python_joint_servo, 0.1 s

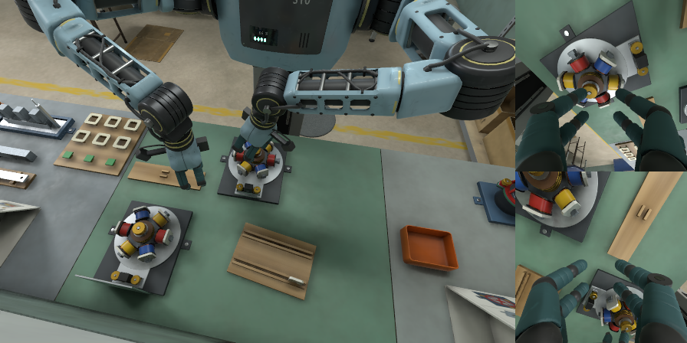R joints 107 46 -116 116 95 -73 -139, 415 -161 115, -1 0 -100, -90 -43 1, 37, tips 19 -26 131, 19 27 131, -19 26 131, -19 -26 131. L joints 97 21 -105 118 98 -63 -115, 306 -35 116, -14 -21 -97, 88 -47 -2, 37, tips 19 27 131, 19 -27 131, -19 -26 131, -19 26 131. Torso joints 688. Base. Camera 704 50 647, -52 -9 -85, -18 98 0
right.servo_j([1.869, 0.805, -2.030, 2.029, 1.657, -1.272, -2.428])
right.gripper.move(0.037)
right.move_thumb(0.019, -0.026, 0.131)
right.move_index(0.019, 0.027, 0.131)
right.move_middle(-0.019, 0.026, 0.131)
right.move_ring(-0.019, -0.026, 0.131)
left.servo_j([1.700, 0.363, -1.832, 2.052, 1.705, -1.104, -1.999])
left.gripper.move(0.037)
left.move_thumb(0.019, 0.027, 0.131)
left.move_index(0.019, -0.027, 0.131)
left.move_middle(-0.019, -0.026, 0.131)
left.move_ring(-0.019, 0.026, 0.131)
torso.move(0.688)
base.move(0.000, 0.000, 0.000)

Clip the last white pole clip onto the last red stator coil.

right.servo_j([1.874, 0.806, -2.027, 2.031, 1.662, -1.278, -2.429])
right.gripper.move(0.036)
right.move_ring(-0.019, -0.026, 0.130)
left.servo_j([1.757, 0.496, -1.866, 1.985, 1.691, -1.073, -1.720])
left.move_thumb(0.019, 0.026, 0.131)
left.move_index(0.019, -0.026, 0.131)
torso.move(0.686)
